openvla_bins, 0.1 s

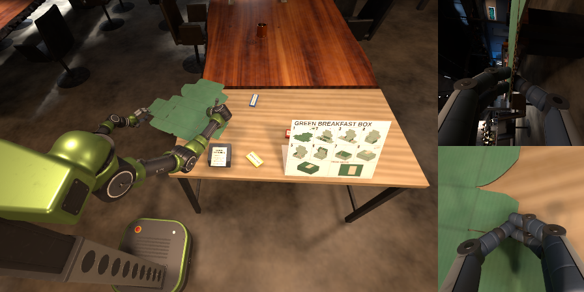R -12 -204 1348, 16 -9 98, 97 18 -14, 0, tips 0 -3 145, 12 5 146, -12 6 146. L -478 -230 1429, 76 -55 35, 5 58 81, 0, tips 0 7 145, 12 -7 146, -12 -7 146. Base. Camera 1817, -7 -56 -82

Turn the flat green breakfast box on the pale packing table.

128 128 128 128 128 128 0 128 128 128 128 128 128 128 128 128 128 128 128 128 128 128 0 128 128 128 128 128 128 128 128 128 128 128 128
